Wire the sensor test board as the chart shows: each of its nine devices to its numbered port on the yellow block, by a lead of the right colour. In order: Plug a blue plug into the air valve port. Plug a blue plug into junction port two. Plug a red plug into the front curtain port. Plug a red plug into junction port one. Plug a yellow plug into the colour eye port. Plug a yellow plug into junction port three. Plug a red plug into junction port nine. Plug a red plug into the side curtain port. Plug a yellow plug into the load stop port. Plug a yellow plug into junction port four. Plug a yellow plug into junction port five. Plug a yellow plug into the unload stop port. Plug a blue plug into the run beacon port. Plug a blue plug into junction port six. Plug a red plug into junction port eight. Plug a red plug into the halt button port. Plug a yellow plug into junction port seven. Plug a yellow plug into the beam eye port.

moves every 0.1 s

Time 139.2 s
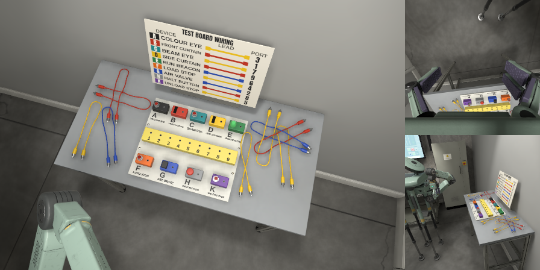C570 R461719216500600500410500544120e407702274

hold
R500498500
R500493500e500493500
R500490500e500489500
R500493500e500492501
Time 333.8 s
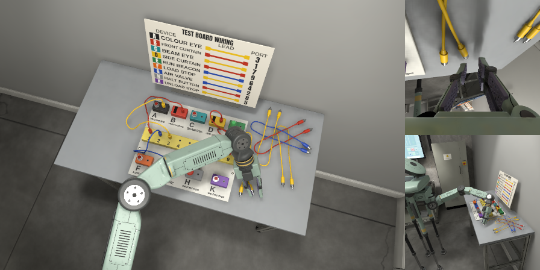C570 R548776298531577445595469510024e450727288

R485487514
R486496513
R492501508
hold
hold
hold
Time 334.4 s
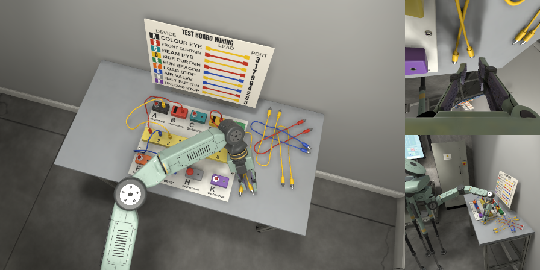C570 R543774303531577444594469510024e447726289

hold
R500506502502497502500e499494499
R501511504504494503500
R502514504504494503500
R503515503503495503500
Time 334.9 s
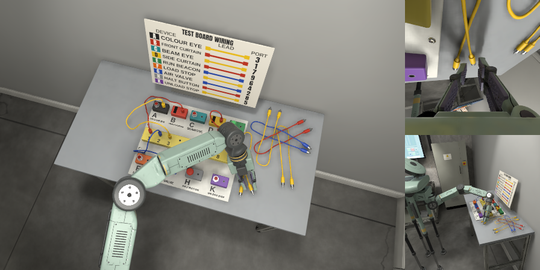C570 R544779304532581450595472515024e447724288

R503513502
R502510500501499500500
R501506500
hold
hold
R500502500500500500496
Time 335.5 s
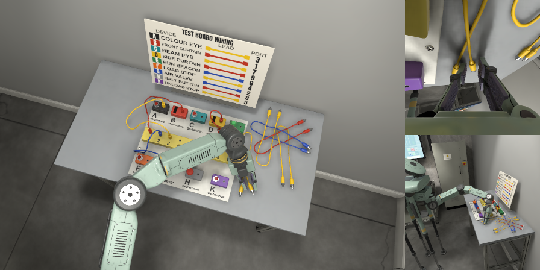C570 R544783304532582452595473517024e447725289

hold
R500502500500500500484
hold
hold
hold
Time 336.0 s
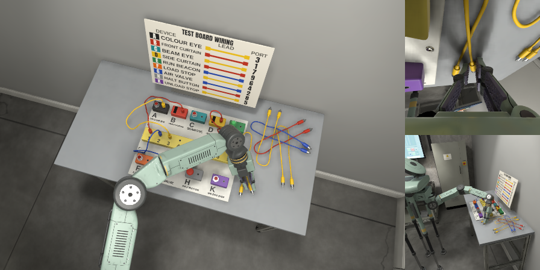C570 R544783304532582452595473517014e447725289

hold
hold
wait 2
R498490500501500500500
R496479499503501499500
R497468499510502496500
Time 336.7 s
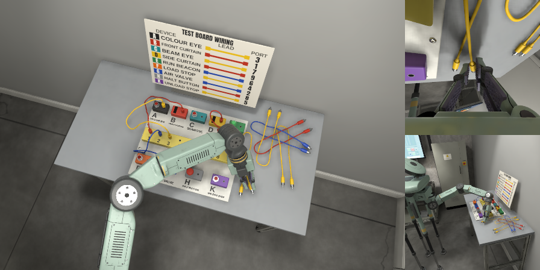C570 R543777304533583455594471515013e445722288

R498463499518504494500e476475493
R500459500528506492500e470480494
R501460501534508491500e469485494
R502459500537509493500e473488494
R502461500538509496500e483494497
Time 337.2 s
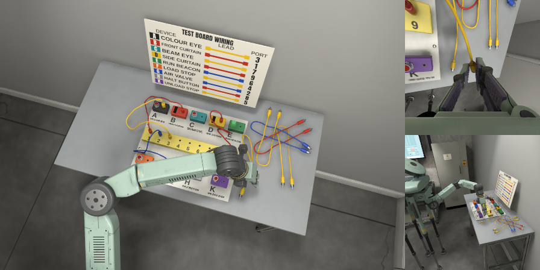C570 R544755304543590503589459479013e431712285

R503461501539509499500e492497498
R503462501538508501500e500500500
R504457500539507504500e510500501
R504454499538505506500e519500501
R505449498531502505500e525505502
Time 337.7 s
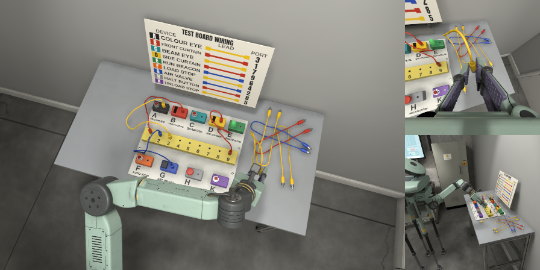C570 R545730304543570557585491447013e432711285

R506445496522501503500e528503501
R506450496513500501500e525502500
R505455497508499499500e518495497
R504463498505499498500e510489494
R503467498504500498500
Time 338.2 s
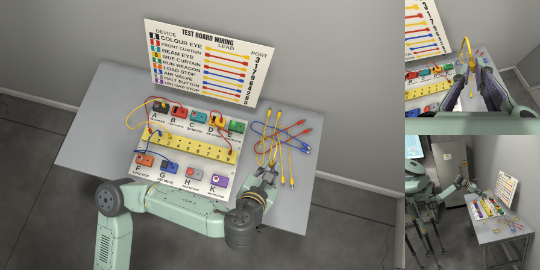C570 R548705302544557570585500447013e443709283

R502473498504500498500
R501475499503500498500e506496497
R501477500503500498500e510503500
R501477501503500498500e508499498
R501478500503500498500e504493496
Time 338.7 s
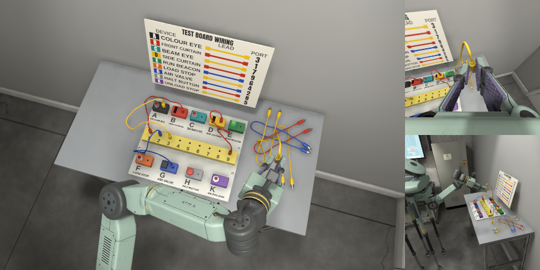C570 R548691301546551573585500447013e446707281

R500478499503500498500
R500479499503500498500
R500478500503500498500e507497497
R500475500503500498500e512501498
R501473501504500498500e510495495
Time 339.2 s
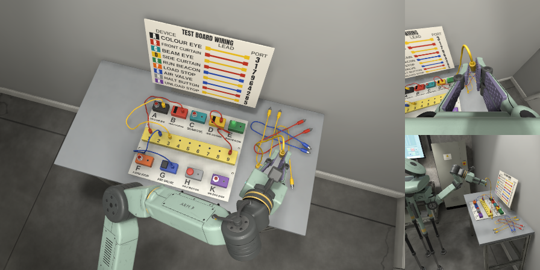C570 R549679301548546575584500446013e450704279

R501466500505500498500e509490492
R500460499505500497500e513492492
R500457500505500496500e512489490
R500455501506499496500e513486487
R499455500507499496500e515489487
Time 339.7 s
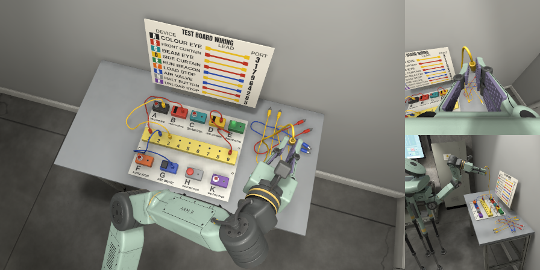C570 R549656301550536579585500447013e456698273

R500459499506500497500e512489487
R501464500505500497500e511489488
R500472500504500497500e512494491
R500485500e508499496
R500495501e503501499
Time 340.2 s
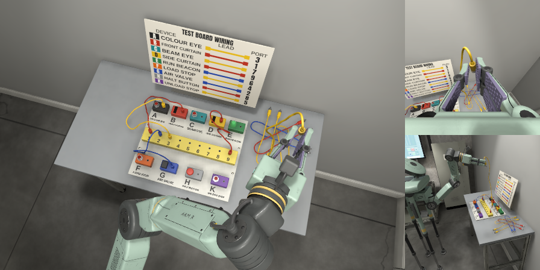C570 R549641301551529581585500447013e463693267

R500500500501500500500
hold
R501500500
hold
hold
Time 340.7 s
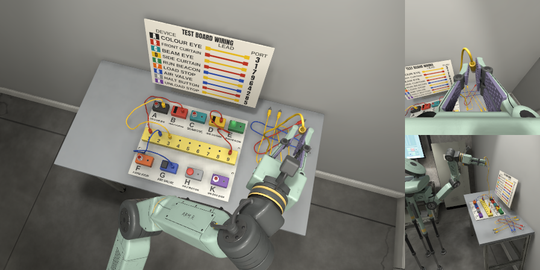C570 R549641301551529581585500447013e463693268

hold
hold
hold
hold
hold
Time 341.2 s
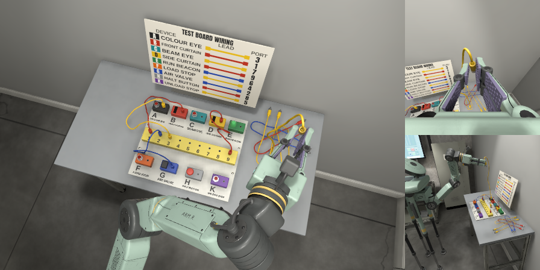C570 R549641301551529581585500447013e463693268

hold
hold
hold
hold
hold
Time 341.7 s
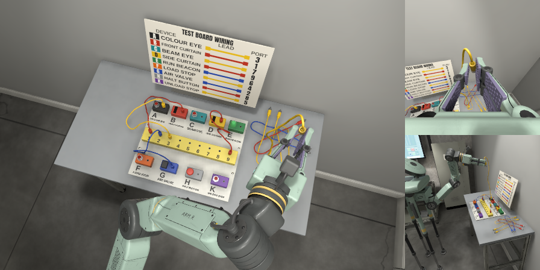C570 R549641301551529581585500447013e463694268

hold
hold
hold
hold
hold
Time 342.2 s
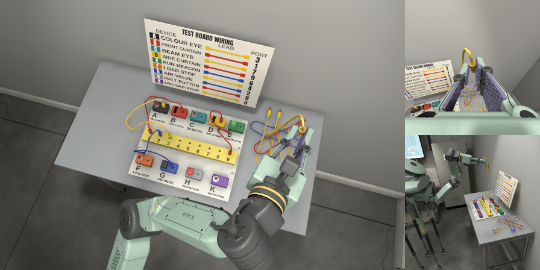C570 R549641301551529581585500447013e463694268

hold
hold
hold
hold
R473500505
R446500511499500501500
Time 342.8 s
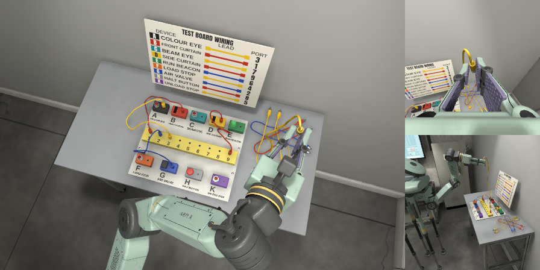C570 R545641302551529581585500447013e459694270

R434499515498500501500e459510519
R436500514e463510516
R438500514498499502500e462508512
R437500514498499502500e463508509
R435500514498500501500e463510508
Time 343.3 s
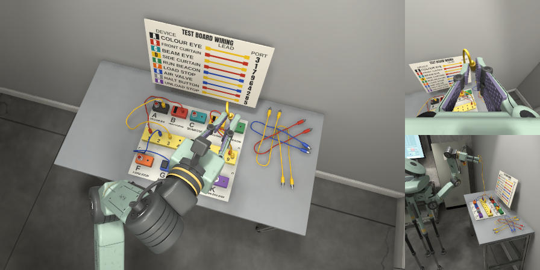C570 R510641310551532580585500447013e438700278

R437500514498500501500e464509505
R436500514498499502500e460506501
R437499513e452503495
R437499513498499501500e446501489
R437500514498500501500e447501486
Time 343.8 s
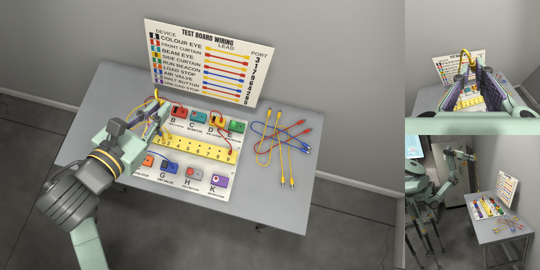C570 R475641318549535579585500447013e413703278

R438500513498500501500e454503485
R438500513498500501500e458503483
R437500513e462502482
R437502513499500501500
R437519514499500501500e461519485
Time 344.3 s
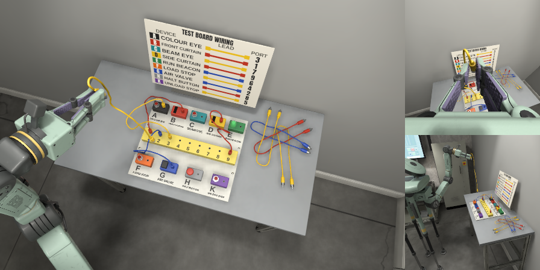C570 R441641325549539578584500446013e391706269

R439537514498499501500e456532486
R437544514e455538483
R438544513498500501500
R438544512
R438544513498500501500
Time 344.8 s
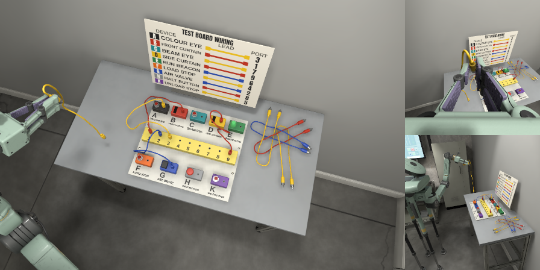C570 R406664333548541577585500447013e369726262

R438545514498500502500
R441543513498500502500e487528492
R465530507e493521496
R490517502
R502510499
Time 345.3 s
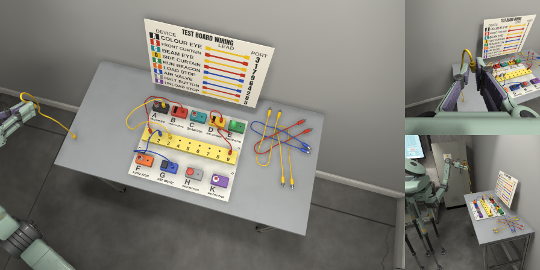C570 R383683338548543576585500447013e363740258

R504510499
R505511499
R509511497
R517516493499498500500
R527522490497494501500e491517489
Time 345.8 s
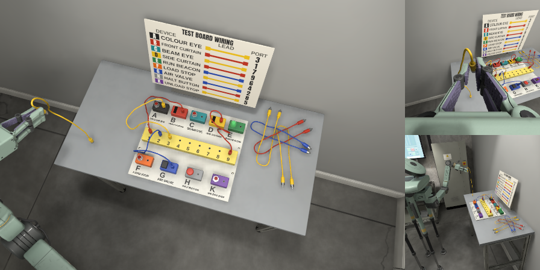C570 R388690336546544577586501448013e362747257

R536530489496489502500
R543536487495486502500
R546540489494483502500e496509493
R546542491494480503500e495493492
R546542492494478503500e494478493
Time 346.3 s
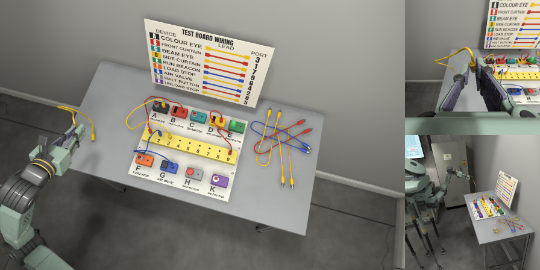C570 R411710330519552583597502476013e358753252

R545542494495477503500e497460495
R545543494496477503500e503440497
R546544493497477503500e515428505
R545544493497479502500e531428516
R543545494498481502500e544446530
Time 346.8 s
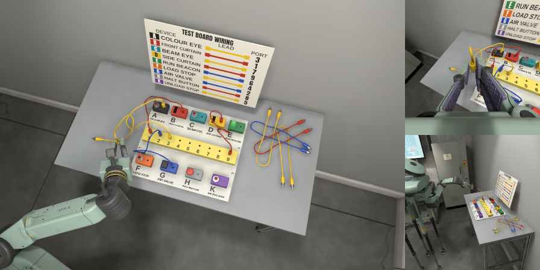C570 R436734326480557579598508519013e364721254

R537546495499485502500e545475538
R530548496500489501500e539496537
R520546497500494500500
R511539498
R504531499
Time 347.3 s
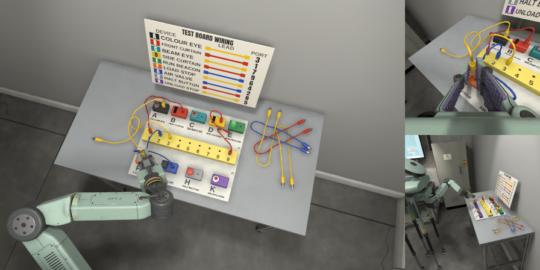C570 R450759324464557574593510536013e382718270

R501523500
R500512500
hold
hold
R500500500
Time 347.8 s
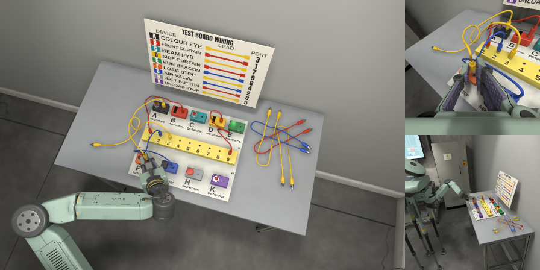C570 R450765324465557574593510536013e382721271

hold
hold
hold
hold
hold
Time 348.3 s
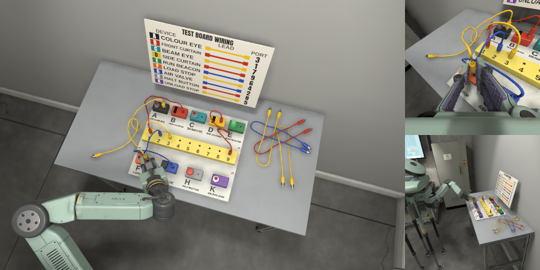C570 R450765324465557574593510536013e382721271

hold
R500501500
R500505499501500500500
R500509498
R500509499501500499500
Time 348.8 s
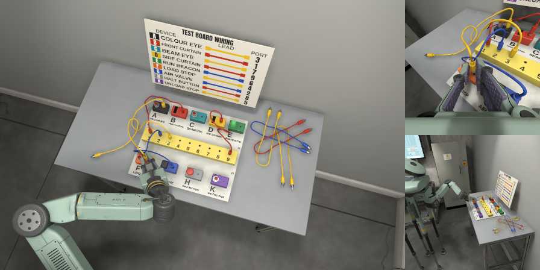C570 R450767324465556575593510536013e382721271

R500508500
R500507500
R500506500
R500504500
hold
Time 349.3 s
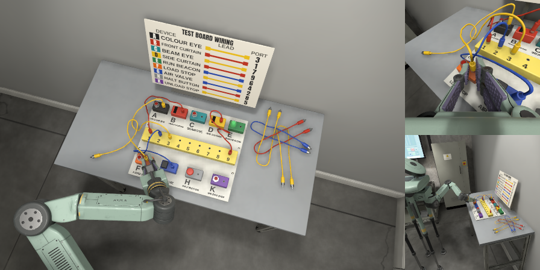C570 R450770324465556575593509536013e382723272

hold
hold
hold
hold
hold
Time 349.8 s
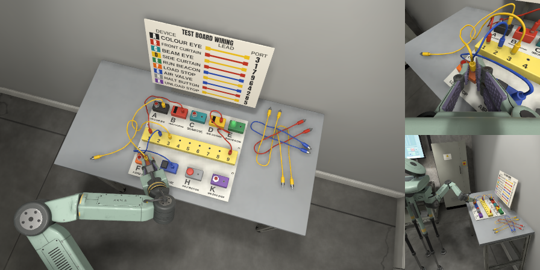C570 R450770324465556575593509536013e382723272

hold
hold
hold
R500503500
R500506500
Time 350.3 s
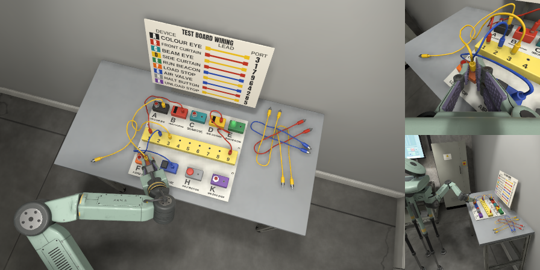C570 R450770324465556575593509536013e382723272

R500510501500500499500
R499512501e500501500
R499514501e501496499
hold
hold
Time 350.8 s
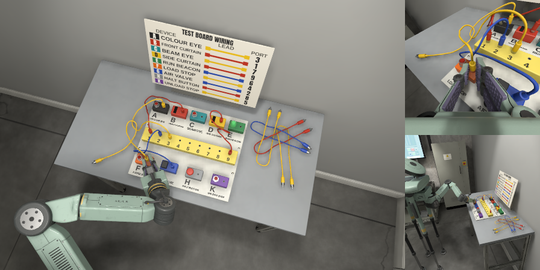C570 R450772324466554577593507536013e382722272

R499505500e500495498
R499502500e502491497
R499500500e501493497
R499499500
R499498500
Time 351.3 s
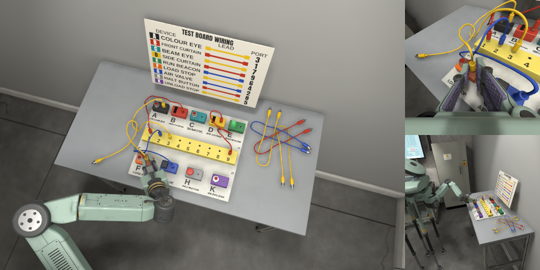C570 R450772324466556576593507536013e382719271

hold
hold
hold
hold
R500502499
R500504499
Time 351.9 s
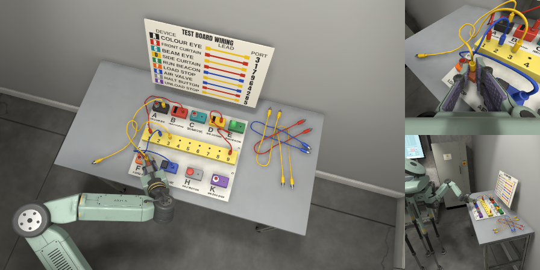C570 R450772324466556576593507536013e382719271

R499505500
hold
R499502500
R499500500
hold
